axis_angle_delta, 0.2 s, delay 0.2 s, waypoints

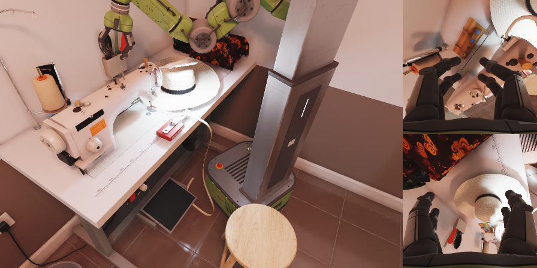R 371 32 1008, 27 21 -94, -96 18 -23, 126, tips 18 -74 147, 18 74 147, -18 74 147, -18 -74 147. L 318 555 1030, 14 23 -96, -55 -79 -27, 34, tips 18 25 146, 18 -25 146, -18 -25 147, -18 25 147. Base. Camera -578 838 1455, 58 -45 -68, -59 -81 3

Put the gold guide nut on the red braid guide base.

right position: -0.1 0.0 0.0
left position: 3.6 4.8 -5.0; rotation: -0.19 0.22 -0.96 15.6; thumb: 0.0 0.1 0.0; index: 0.0 0.0 0.0; middle: 0.0 0.0 0.0; ring: 0.0 0.0 0.0
base: 0.0 0.0 0.0
